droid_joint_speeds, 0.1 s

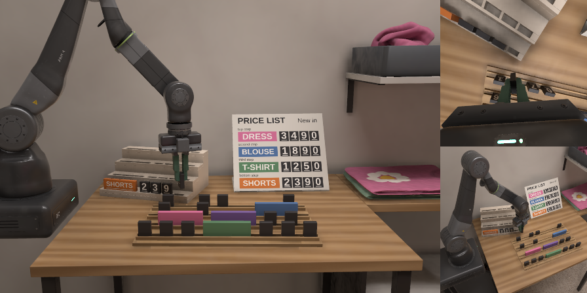R joints -11 37 101 0 42 -96, 490 18 895, 0 0 -100, 96 28 0, 11. Torso joints 465. Base. Camera 572 -1167 1225, 2 98 -20, 100 -3 -1

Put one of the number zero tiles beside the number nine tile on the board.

[-0.18, 0.00, 0.03, -0.06, -0.06, -1.05, 1.00, 0.000, 0.000, 0.000, 0.00]
